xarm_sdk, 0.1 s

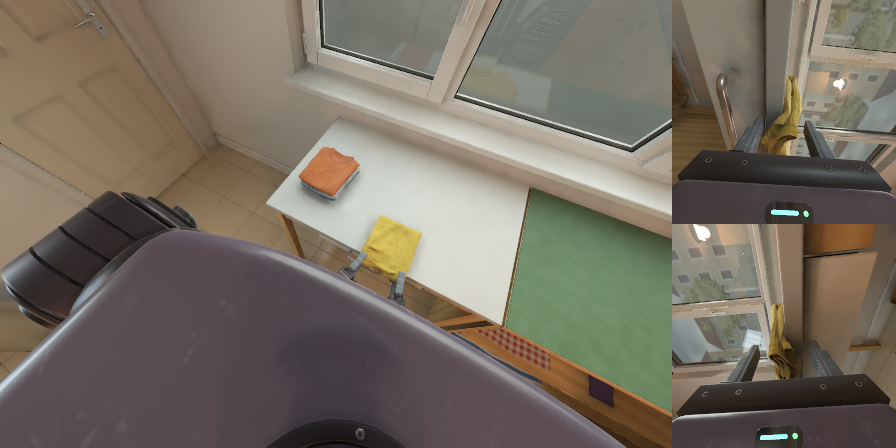R 380 -56 4, 98 20 0, 0 0 -100, 70. L 381 81 3, 98 -22 0, 0 0 100, 58. Base. Camera 108 32 761, 41 23 -88, 49 -87 0
right.set_servo_cartesian([380.2, -56.3, 4.0, -90.0, 0.0, -78.2])
right.set_gripper_position(542)
left.set_servo_cartesian([381.1, 80.8, 3.4, 90.2, 0.2, 77.4])
left.set_gripper_position(445)
base.move(0.0, 0.0, 0.0)

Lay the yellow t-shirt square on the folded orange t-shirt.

right.set_servo_cartesian([379.8, -56.6, 4.5, -89.9, 0.0, -78.3])
right.set_gripper_position(233)
left.set_servo_cartesian([380.7, 80.5, 3.7, 90.1, 0.3, 77.5])
left.set_gripper_position(191)
base.move(-0.1, 0.0, 0.0)
